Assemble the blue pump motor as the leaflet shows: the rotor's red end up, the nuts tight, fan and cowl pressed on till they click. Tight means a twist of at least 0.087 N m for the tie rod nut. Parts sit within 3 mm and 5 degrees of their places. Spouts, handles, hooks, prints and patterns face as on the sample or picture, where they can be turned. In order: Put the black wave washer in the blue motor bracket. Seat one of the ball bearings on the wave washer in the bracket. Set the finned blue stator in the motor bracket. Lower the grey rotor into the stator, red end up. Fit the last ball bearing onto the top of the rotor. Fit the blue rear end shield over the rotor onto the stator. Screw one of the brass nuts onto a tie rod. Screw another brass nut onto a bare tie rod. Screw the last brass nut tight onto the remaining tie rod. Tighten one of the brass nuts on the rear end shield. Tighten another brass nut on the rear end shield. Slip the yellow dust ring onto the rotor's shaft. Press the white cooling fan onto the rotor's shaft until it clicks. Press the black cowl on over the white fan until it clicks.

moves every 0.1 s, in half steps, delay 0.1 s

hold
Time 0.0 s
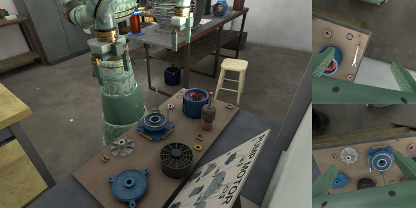C536 R458578401500600500556500583110e417536459 L523577468501600500556500583110e492528533

Re491502492
Re475502481
Re469502476
hold
hold
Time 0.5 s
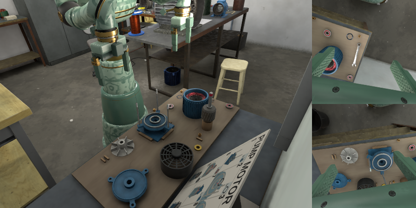C536 R458578400500600500556500583110e413536456 L523577468501600500556500583110e492528533

hold
B501499500
B504492497
B509480494
B515466490
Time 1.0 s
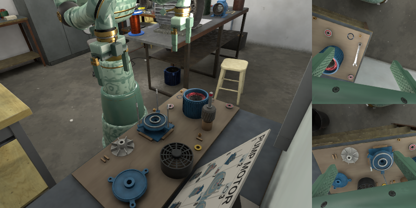C536 R458578399500600499557500582110e413536454 L523577466501600499557500582110e492528532

B520455487
B524449484
B525447483
R500498503 B524448484
B521454486
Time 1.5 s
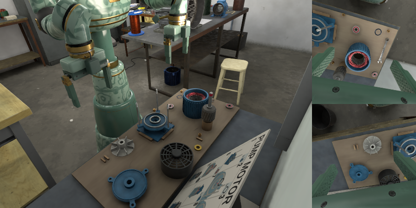C536 R446579369500600500561500579110e405536430 L515578432501600500561500579110e488528504

B516463489
B511475492
L501498507 B505488496
hold
hold
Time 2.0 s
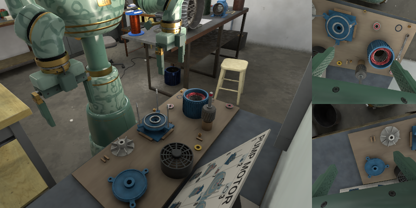C536 R438579353500600500563500577110e398536413 L509578414501600500564499577110e484528483

hold
hold
hold
hold
hold
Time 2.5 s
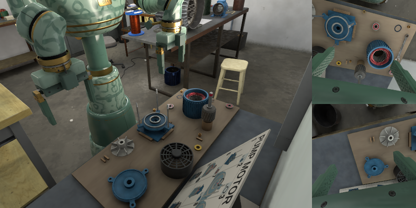C536 R438578354500600500563500577110e398536413 L509578415501600500563499577110e484528483

hold
R500498500 L500498500
R499498498e493514491 L499498498e495514496
Re489526486 Le492526493
R498500501e488528484 Le492528493
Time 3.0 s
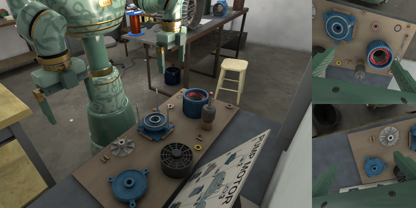C536 R438578354500600500564500577110e398537412 L509577415501600500563500577110e483529483

R500500500e490520487 L500500500e494520495
hold
hold
hold
hold
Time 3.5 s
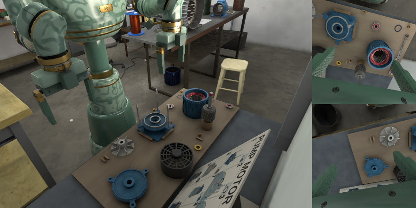C536 R439578354500600500563500577110e396541410 L509578415501600500563500577110e482533482

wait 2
R499500496497496502500
R497500487492490503500
R497502480489486506500
R498502474486482508500
R499502466482476509500
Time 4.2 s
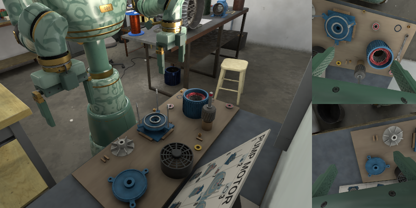C536 R438579352498600495558505581110e396541409 L509578415501600500563500577110e482533482

R498502458479470512500
R500498452474466515500
R504494444469460516500
R510492439468456517500
R517486434466452521500e503498490
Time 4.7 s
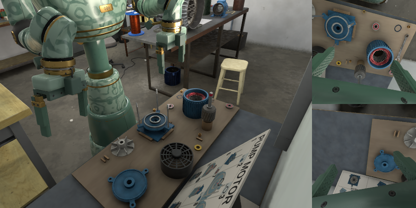C536 R438579339490596473531529590110e396541407 L509578415501600500563500577110e482533482

R524480430463446524500e504498489
R536472429460442526500e501498489
R546466432457438529500e500496487
R558460435453436531500e500496487
R571454442451432531500e500496487
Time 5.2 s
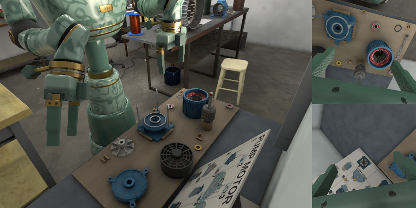C536 R446573321492577437476560577110e397540403 L509578415501600500563500577110e482533482

R583452453450430534500e499496486
R594450467447428536500e498496484
R605448482444424539500e498496484
R613448498441424538500e499496483
R616448516437424539500e501494482
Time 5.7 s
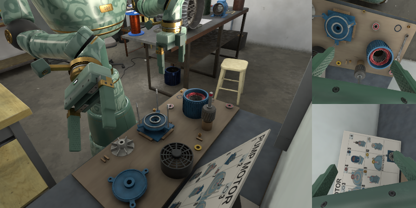C536 R469560309522543413423563511110e397539399 L509578415501600500563500577110e482533482

R617448533432424540500e502492480
R615448547428424541500e506490478
R611452558422424540500e509490475
R604456568420426540500e512488473
R593464577415428541500
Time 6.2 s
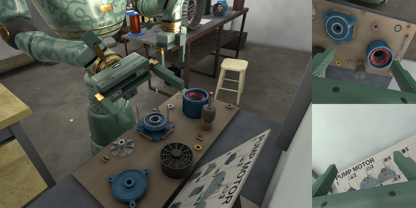C536 R499547318570509429428510431110e399536393 L509578415501600500563500577110e482533482

R580474580412430540500
R564494579411432542500e523482472
R546514576412434543500e526482475
R530534568416434545500e525480473
R510552555420436547500e524476469
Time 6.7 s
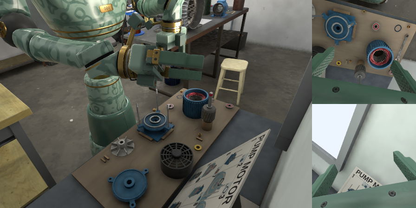C536 R520543338598506480490430429110e404532386 L509578415501600500563500577110e482533482

R491564540424438549500e522476470
R474572525428440551500e522474473
R457574510435442550500e520474474
R444570496443444550500e519476475
R432564482448448551500e518476478
